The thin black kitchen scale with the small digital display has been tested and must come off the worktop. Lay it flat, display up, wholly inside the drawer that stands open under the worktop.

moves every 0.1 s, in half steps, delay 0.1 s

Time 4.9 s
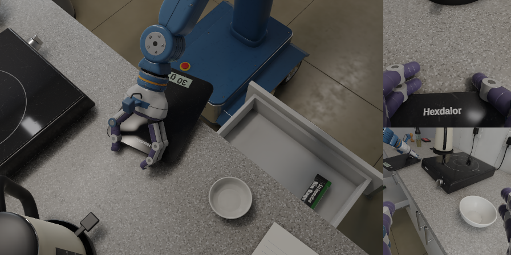C564 R382632465516533407403486478126t500425646i512574647m488574647e431596580 L465681323468565431414510550063t500540645i512459646m488460646e531594416

L517502519
L514498516
Lt500503500m500498500
L512502512
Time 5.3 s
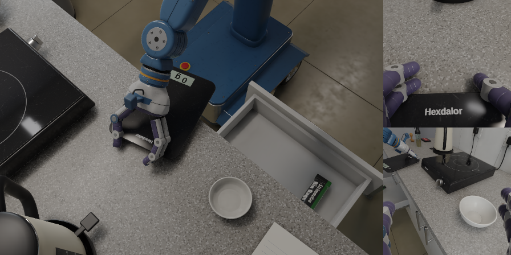C564 R382632465516533407403486478126t500425646i512574647m488574647e431596580 L466680324468566432414510550066t500542645i512458646m488459646e532593416

hold
hold
R506496513 L511500510
R506484513e491464451 L511490510e483520486
R506470513e490448450 L511474510e482504484
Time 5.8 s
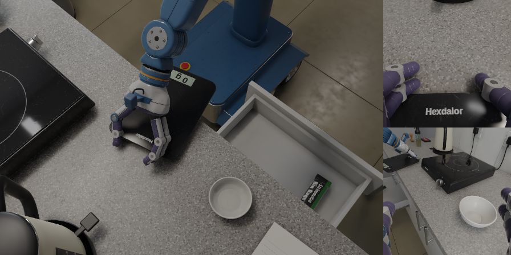C564 R382632465516533407403486479126t500425646i512574647m488574647e431595580 L466679324468566432414511550067t500543645i512458646m488458646e532592417

R506456513e490436450 L511460510i500499500m500499500e483492486
R506446513e493432451 L511450510e483486488
R506446513e493432451 L511450510e483486488
R508450512e492432449 L511454510i500499500e483488486
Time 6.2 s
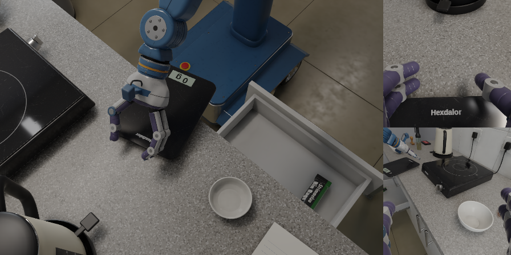C564 R382622465516533407403486479126t500425646i512574647m488574647e432586580 L466669324468566432414511550068t500543645i512458646m488458646e533582417

R508454512e490434450 L509460511e480490485
R505456511e490434450 L509462511e480492485
R504454514e489434448 L511460510e480492485
R506458513e489436448 L511462510e482492484
